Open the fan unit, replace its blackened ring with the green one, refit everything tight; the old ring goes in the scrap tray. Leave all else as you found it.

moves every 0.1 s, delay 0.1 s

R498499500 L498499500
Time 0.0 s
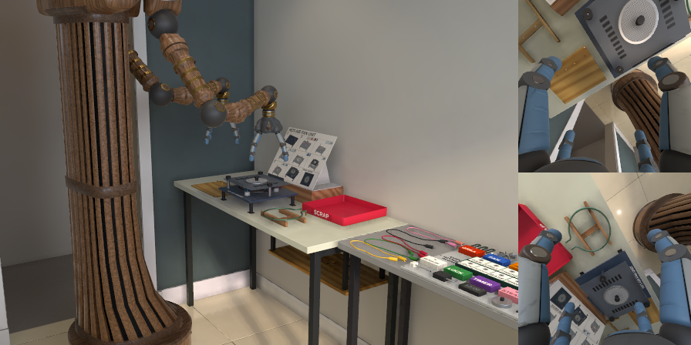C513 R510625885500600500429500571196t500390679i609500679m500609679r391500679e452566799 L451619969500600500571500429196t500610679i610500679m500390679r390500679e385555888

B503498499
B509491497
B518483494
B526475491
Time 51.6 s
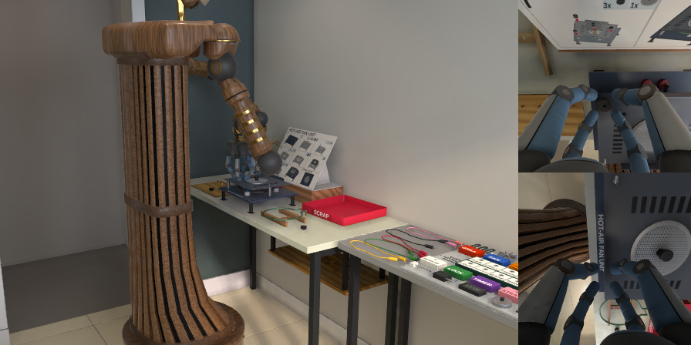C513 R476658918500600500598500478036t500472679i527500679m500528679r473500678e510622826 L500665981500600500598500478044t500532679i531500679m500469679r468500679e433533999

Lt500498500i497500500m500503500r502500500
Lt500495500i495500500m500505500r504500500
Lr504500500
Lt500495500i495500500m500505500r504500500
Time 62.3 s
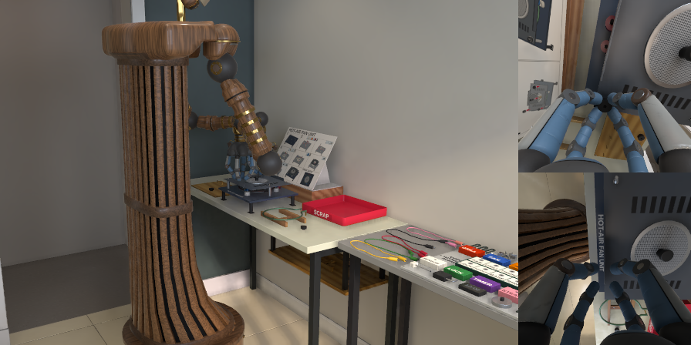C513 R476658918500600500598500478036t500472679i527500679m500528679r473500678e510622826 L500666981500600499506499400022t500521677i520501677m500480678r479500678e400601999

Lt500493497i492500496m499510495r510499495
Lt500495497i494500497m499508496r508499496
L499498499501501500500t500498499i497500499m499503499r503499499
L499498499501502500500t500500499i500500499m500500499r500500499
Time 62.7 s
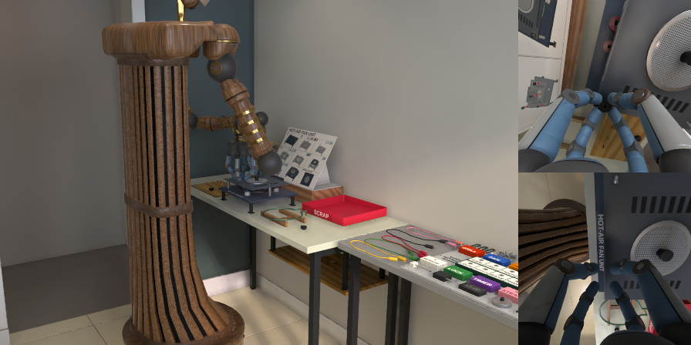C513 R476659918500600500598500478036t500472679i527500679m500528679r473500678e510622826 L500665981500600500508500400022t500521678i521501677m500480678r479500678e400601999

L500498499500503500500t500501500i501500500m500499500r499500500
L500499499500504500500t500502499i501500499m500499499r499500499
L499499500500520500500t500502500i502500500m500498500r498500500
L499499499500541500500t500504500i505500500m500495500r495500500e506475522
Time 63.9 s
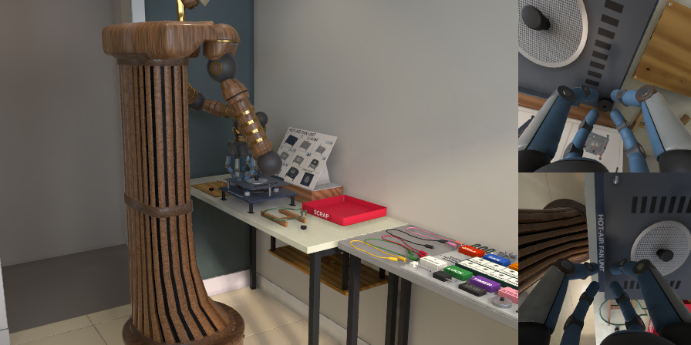C513 R476659918500600500598500478036t500472679i527500679m500528679r473500678e510622826 L500665981500600500400501491039t500529679i529500678m500471679r471500679e408575999

L500499499500550500500
L499499499500550501500e515473508
L499499499500550501500
L500499499500549500500
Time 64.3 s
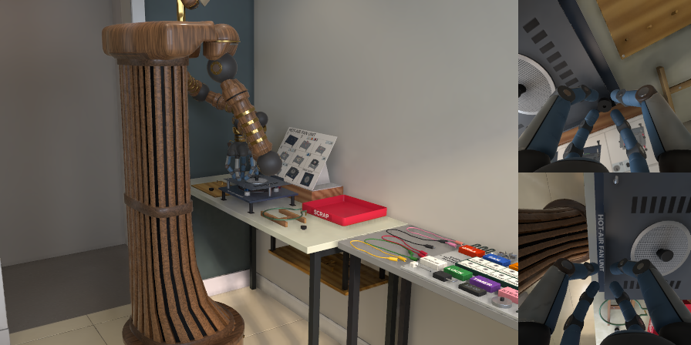C513 R476659918500600500598500478036t500472679i527500679m500528679r473500678e510622826 L500665981500600500430500572040t500529679i529500678m500470679r470500679e414562999

L500499499499548500500e513477504
L499499499500548500500
L499498500500548500500
L500498499500548500500e514478501
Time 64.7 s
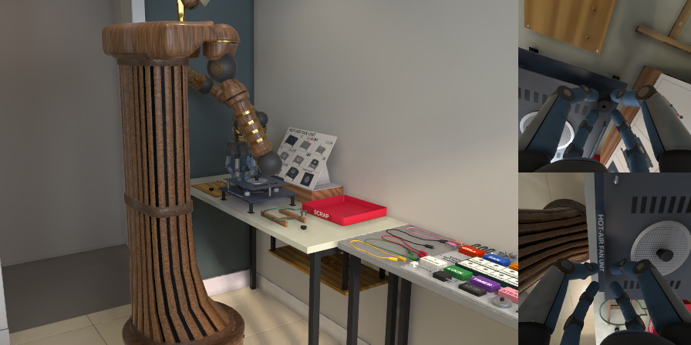C513 R476659918500600500598500478036t500472679i527500679m500528679r473500678e510622826 L500665981500600500498500600040t500529679i529500678m500470679r470500679e420552999

L499499499500548500500
L500499499500549500500
L499499499500548500500
L499499499500548500500e514481498
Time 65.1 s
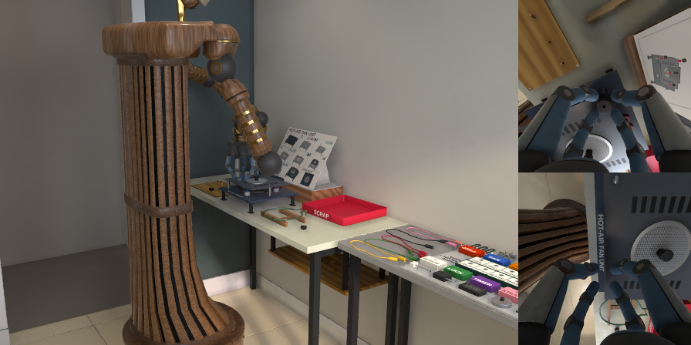C513 R476659918500600500598500478036t500472679i527500679m500528679r473500678e510622826 L501665982500600500567500574040t500529679i529500678m500470679r470500679e426543999

L500499499500548500500
L500499499500548500500
L499499499500548500500
L499499499500542500500t500497500i497500500m500504500r504500500e510488497
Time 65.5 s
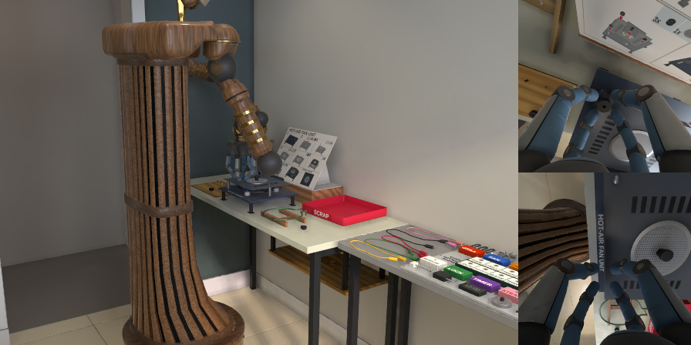C513 R476659918500600500598500478036t500472679i527500679m500528679r473500678e510622826 L501665981500600500600500508040t500529679i529500678m500470679r470500679e431535999

L499499499500525500500t500491500i491500500m500510500r509500500
L499499499500508500500t500489500i489500500m500512500r512500500
Lt500497499i496500498m500505498r505500498
L499499499500492500500t500494497i490500495m500510494r510500495
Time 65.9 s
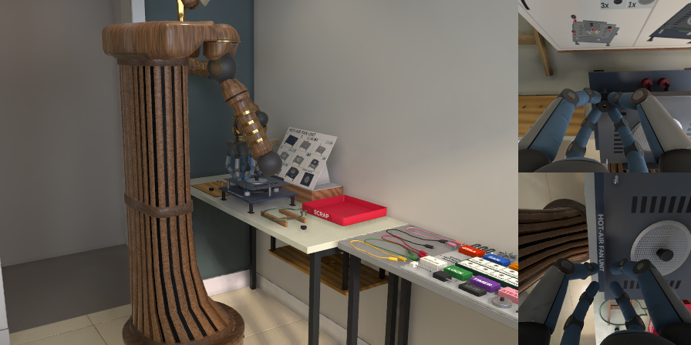C513 R476659918500600500598500478036t500472679i527500679m500528679r473500678e510622826 L500665981500600500597500476024t500521679i522500679m500478680r478500679e434532999

L499500500500473500500t500490494i485500492m500516490r515500491e496508501
L500499500500457500500t500488494i485499492m500517491r516500491
L500498499500452500500i486499493
L500498499500451500500t500490495e490515502
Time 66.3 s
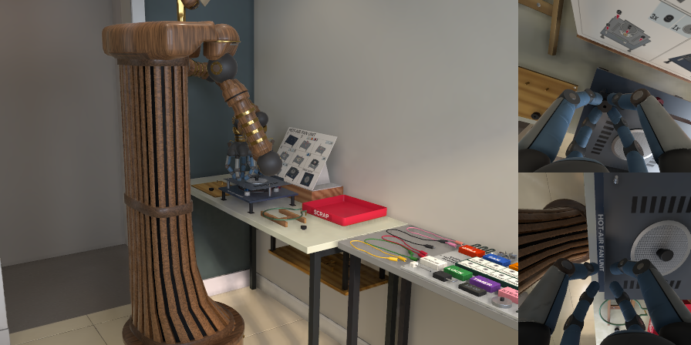C513 R476659918500600500598500478036t500472679i527500679m500528679r473500678e510622826 L500665981500600500597500523021t500520678i520500677m500480678r480500678e431535999

L500498499500451500500r515501492
L500499499501451500500
L499498499501451500500
L499498499500452500500e489518500
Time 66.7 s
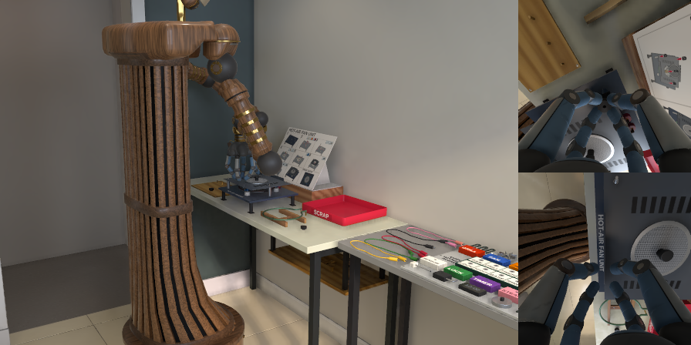C513 R476658918500600500598500478036t500472679i527500679m500528679r473500678e510622826 L500665981500600500554500584021t500520678i520500677m501480678r480500678e426543999

L500499499500452500500
L500499499500451500500
L500498499500451500500e489520498
L500499499501452500500m498516491
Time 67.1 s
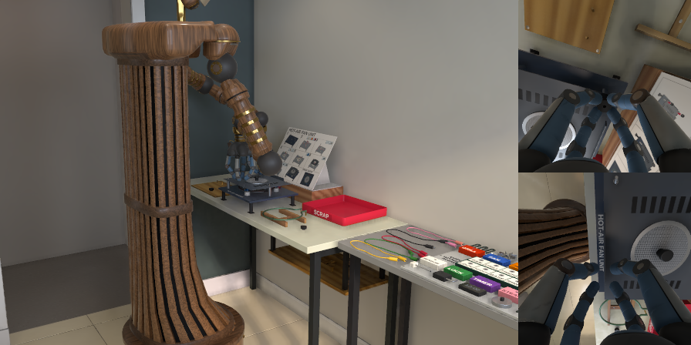C513 R476658918500600500598500478036t500472679i527500679m500528679r473500678e510622826 L500665981500600499482501598021t500520678i520501677m501480678r480500678e420552999

L500499499501452500500
L500498499500451499500e488523495
L500499499500451499500
L500499499500451500500
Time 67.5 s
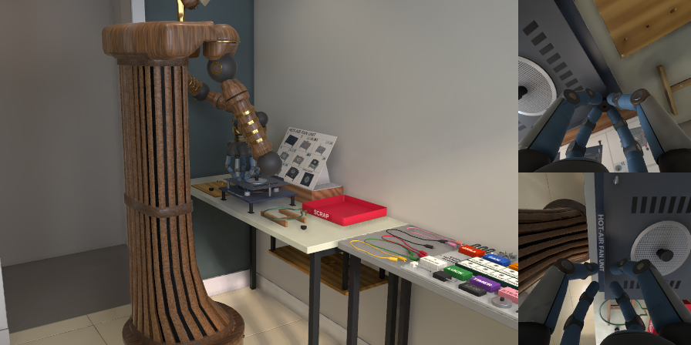C513 R476658918500600500598500478036t500472679i527500679m500528679r473500678e510623826 L500665981500600500419500559021t500520678i520501678m501480678r480500678e414562999

L500498499500450500500t500490494i486498492m498515492r514502492e490525491
L500499499501449500500
L500499499501449500500
L500498499500449500500e490527486
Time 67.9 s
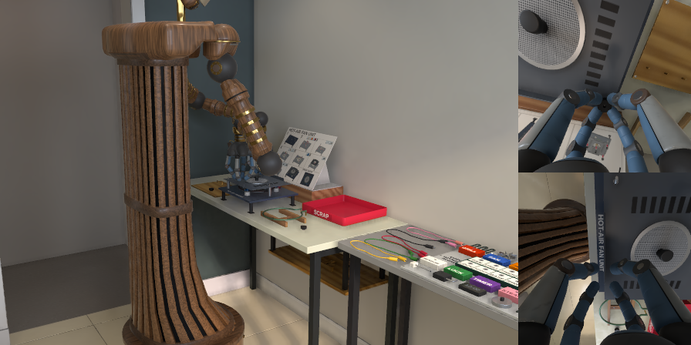C513 R476658918500600500598500478036t500472679i527500679m500528679r473500678e510622826 L500665981500600500401500485021t500520678i520501677m500480678r480501678e409574999

L499498500500449500500
L499499500501448500500e492528483
L500498499501447500500
L500498499501447500500e493530478
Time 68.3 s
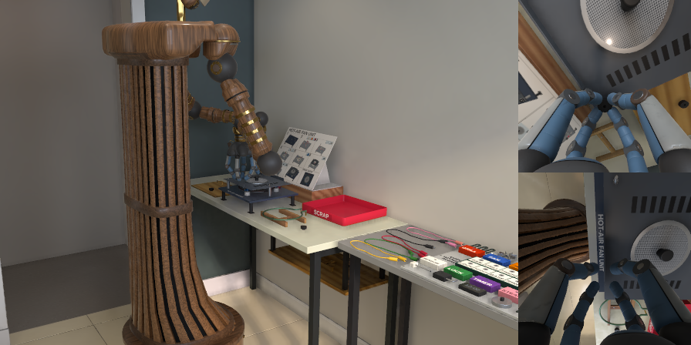C513 R476659918500600500598500478036t500472679i527500679m500528679r473500678e510622826 L500665981500600500443500418021t500521678i520501677m500480678r480501678e404587999

L499498499501447500500
L499498499501459500500e496522481
L500498499501481500500
hold
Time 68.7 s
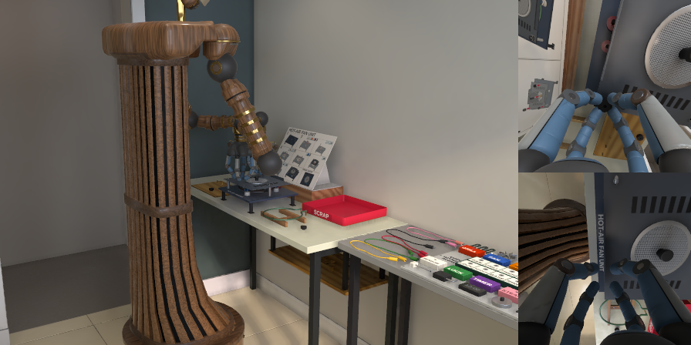C513 R476659918500600500598500478036t500472679i527500679m500528679r473500678e510622826 L500665981500600500507500400021t500520678i520500677m500480678r480501678e400599999

hold
L499498499500502499500t500492496i490499495m499511495r511500495
Lt500497498i497500498m500504498r504500498
L499499499500502500500t500501500i501500500m500499500r499500500
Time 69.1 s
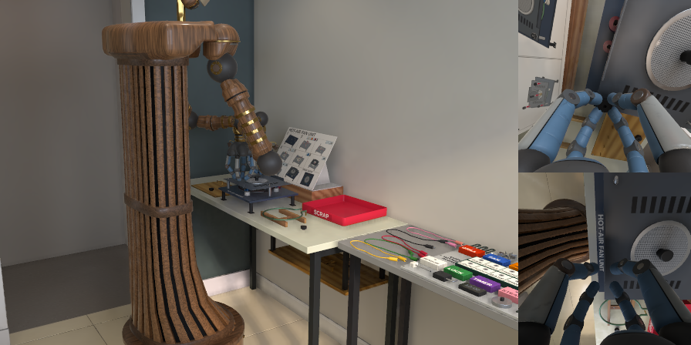C513 R476659918500600500598500478036t500472679i527500679m500528679r473500678e510622826 L500665981500600500507500400021t500521678i520500677m499480678r479501678e400600999

L499499499500506500500t500501500i501500500r499500500
L500499499500525500500t500502500i501500500m500498500r498500500
L499499499500544500500t500502500i502500500m500498500r498500500e509472523
L499499500500552500500t500506500i506500500m501494500r494499500
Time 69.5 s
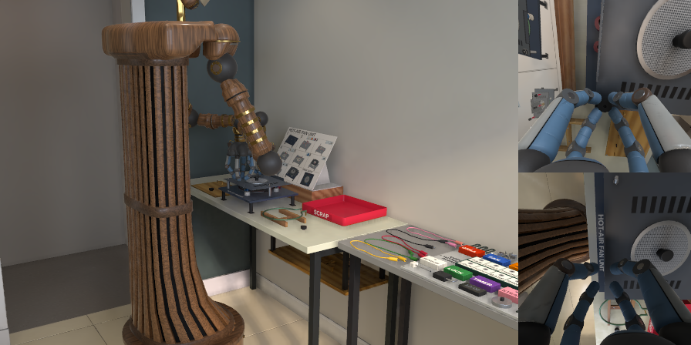C513 R476658918500600500598500478036t500472679i527500679m500528679r473500678e510622826 L500665981500600500479500402026t500523678i522500678m499478678r477502678e401597999

L500499499500553500500t500506500i508500500m501493500r494499500e511468522
L500499499500552500500
L499499499500551500500i503500501e512470517
L499499499499551501500
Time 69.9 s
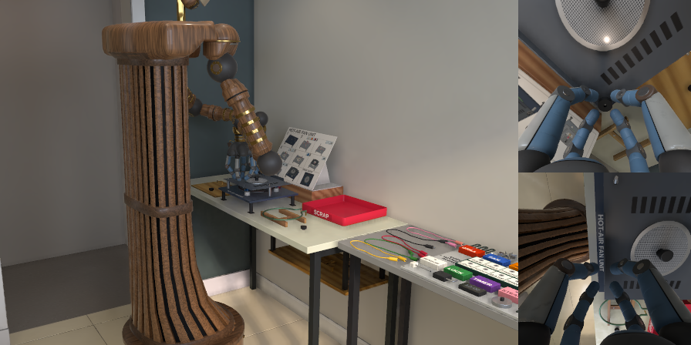C513 R476659918500600500598500478036t500472679i527500679m500528679r473500678e510622826 L500665982500600501415501448039t500529678i529500678m500471678r471501678e405583999

L499499499499551501500t500500501i500500501
L499499499500550500500e513471512
L499499499500550500500
L500498500500550500500
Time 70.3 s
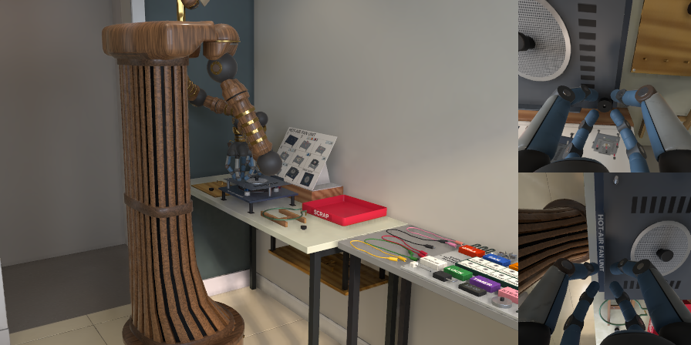C513 R476659918500600500598500478036t500472679i527500679m500528679r473500678e510622826 L500665981500600501403500524040t500529679i530500679m500470678r471501678e411570999

L500499499499550500500e513475507
L500499499499550500500
L499499499500549500500
L499499499500548500500e514477503
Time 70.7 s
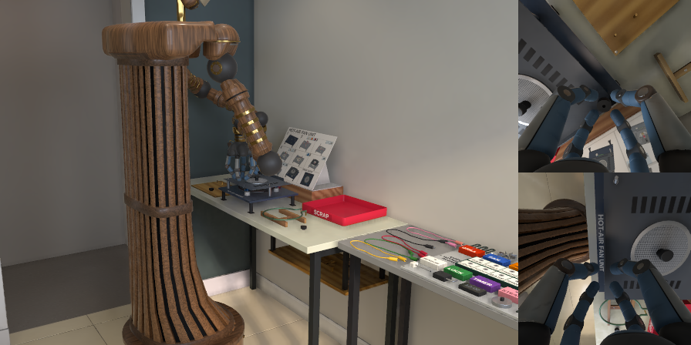C513 R476659918500600500598500478036t500472679i527500679m500528679r473500678e510622826 L500665982500600500448500586039t500529679i530500679m500470678r471501678e416558999

L500499499500548500500
L500499499500548500500
L499499499500548500500e514481500
L499498499500549500500
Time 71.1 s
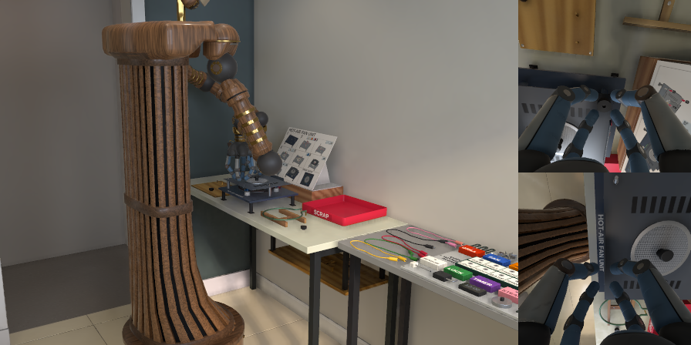C513 R476659918500600500598500478036t500472679i527500679m500528679r473500678e510622826 L500665981500600500521500598039t500529679i530500679m500470678r471501678e422549999

L499498499500549500500
L499499499500548500500e512482499
L500499499500548500500
L500499499500548500500e513485497
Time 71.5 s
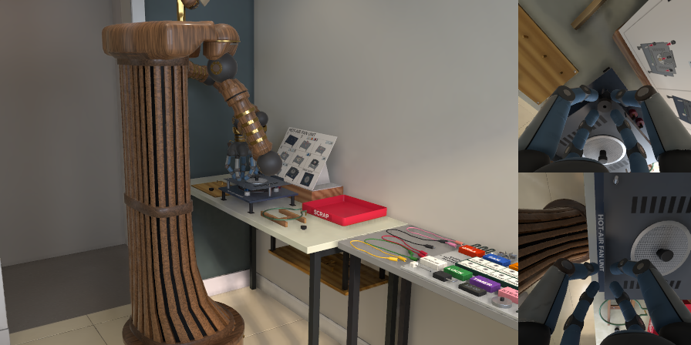C513 R476659918500600500598500478036t500472679i527500679m500528679r473500678e510622826 L500665981500600500582500557039t500529679i530500679m500470678r471501678e427540999

L499499499500548500500
L499499499500548500500e511486497
L499499499500539500500t500494500i495500500m500504501r504499501
L500499499500520500500t500489500i490500500m500510501r509499501
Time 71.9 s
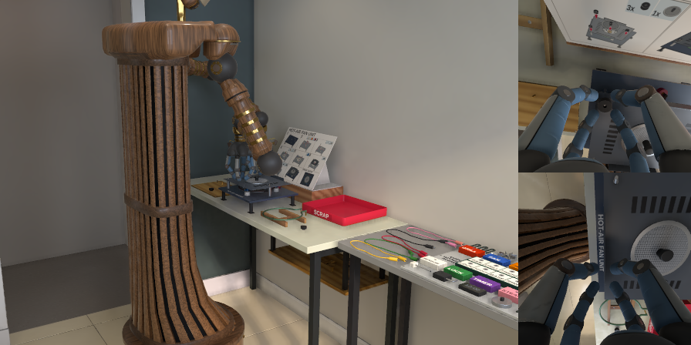C513 R476659918500600500598500478036t500472679i527500679m500528679r473500678e510622826 L500665981500600500600500495039t500529679i530500679m500470678r471501678e433533999

L499500499500506500500t500492500i489500500m500511500r511500500
L499499499500500500500t500494500i494500500m500506500r506500500
L499499500500488500500t500498499i499500499m500503499r502500499e500501500
L499500500500469500500t500494497i494500496m500508496r507500496
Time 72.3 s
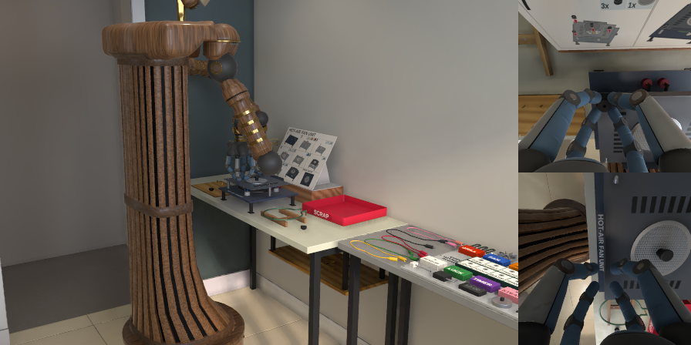C513 R476659918500600500598500478036t500472679i527500679m500528679r473500678e510622826 L500665981500600500598500479024t500521680i522500680m500477680r478500680e434531999

L499499499500456500500t500490495i488500494m500513493r513501493
L499499499500452500500t500488494i486500493m499516491r516501492e488517503
L499499499500451500500i487499493r515501492
L499498499500451500500m498515492e491516501
